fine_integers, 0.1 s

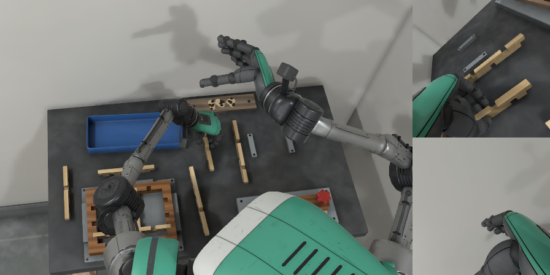R 437 125 608, 23 94 -25, 97 -25 -7, 96, tips 15 -12 123, 21 106 124, 4 106 125, -13 107 122, -28 104 102. L 582 111 21, 1 0 -100, -21 98 0, 13, tips 15 -32 124, 23 -63 125, 7 -57 126, -10 -41 66, -21 -39 59. Base. Camera -225 154 1459, 50 -2 -87, 7 -100 6
43711,12506,60782,-16203,-11844,-11804,9600,1497,-1203,12307,2111,10565,12424,396,10633,12532,-1254,10669,12162,-2812,10437,10222,58226,11136,2126,-3350,31136,58,1333,1495,-3174,12439,2341,-6265,12531,672,-5749,12565,-984,-4058,6590,-2126,-3867,5927,0,0,0

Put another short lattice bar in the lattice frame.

43705,12523,60778,-16203,-11845,-11803,9600,1492,-1200,12307,2112,10562,12425,393,10631,12533,-1256,10666,12164,-2813,10435,10224,58247,11138,3386,-3353,31130,64,498,1495,-3674,12439,2341,-5765,12531,672,-5449,12565,-986,-4061,6607,-2060,-3880,5886,-3,1,-1
